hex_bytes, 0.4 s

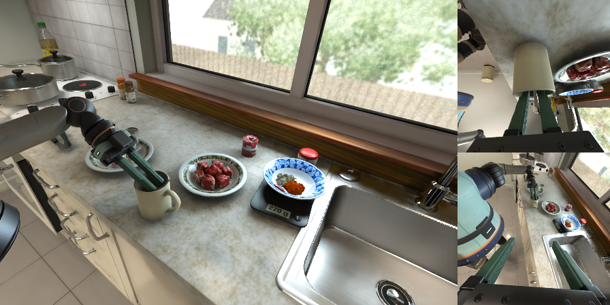R 170 96 -27, -41 66 63, 76 -13 64, 80. L -152 365 400, 74 61 -30, 38 0 92, 17. Camera 456, 3 56 83, 100 -6 0

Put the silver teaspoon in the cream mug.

80080080080080080000075B7FC6667FC7E6806C88
